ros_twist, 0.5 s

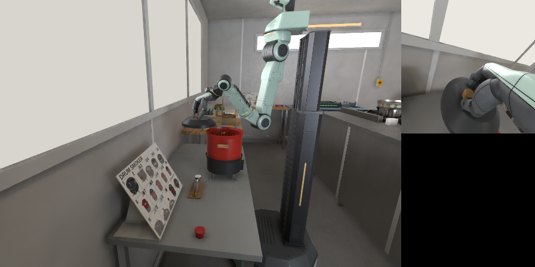R 513 115 388, 25 4 -97, 75 -64 17, 16, tips 20 39 147, 31 76 150, 8 73 150, -13 52 67. Base. Camera 246 1312 597, 20 -95 -25, -98 -20 0

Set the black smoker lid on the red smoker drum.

twist: {linear: {x: -0.016, y: 0.038, z: -0.006}, angular: {x: 0.00, y: 0.00, z: 0.00}}
gripper: {position: 0.001}
thumb: {thumb_x: -0.001, thumb_y: -0.002, thumb_z: 0.002}
index: {index_x: -0.001, index_y: -0.002, index_z: -0.002}
middle: {middle_x: 0.000, middle_y: 0.000, middle_z: 0.000}
ring: {ring_x: 0.000, ring_y: 0.000, ring_z: 0.000}
cmd_vel: {linear: {x: 0.000, y: 0.000}, angular: {z: 0.000}}
